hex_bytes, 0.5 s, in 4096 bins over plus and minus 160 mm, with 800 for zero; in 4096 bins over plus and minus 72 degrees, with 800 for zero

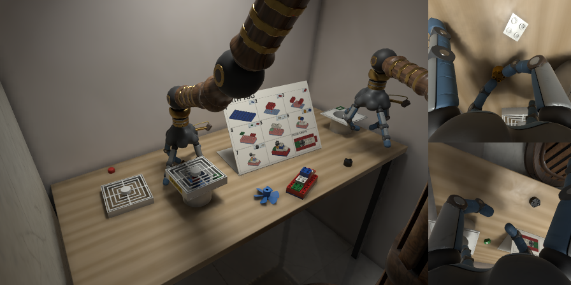R 601 562 1026, 0 100 0, -99 0 -10, 41, tips 0 -30 163, 146 0 158, 0 30 163, -143 0 160. L -131 653 932, -1 100 0, 92 1 -39, 25, tips 0 22 163, 133 0 168, 0 -23 163, -137 0 165. Base. Camera 1432, -1 51 86, 100 2 0

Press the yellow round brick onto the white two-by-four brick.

800800800800800800C9A8008008008008008008008008008008008007FE7FA4607F97FB800F358007E57E77F580080E80983F7DA84880082F800800800
